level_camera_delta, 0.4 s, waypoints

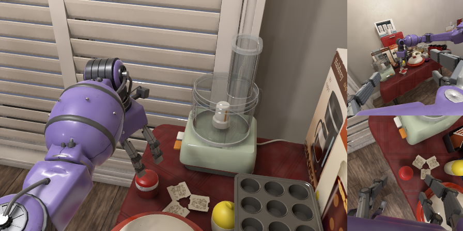R -75 580 620, 20 97 13, 65 -4 -76, 95. L -510 375 813, 83 7 -56, -56 9 -82, 128. Camera 1473, 2 59 80, 100 -3 0

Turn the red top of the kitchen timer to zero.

R491481494506500490500 L500500500500500500500
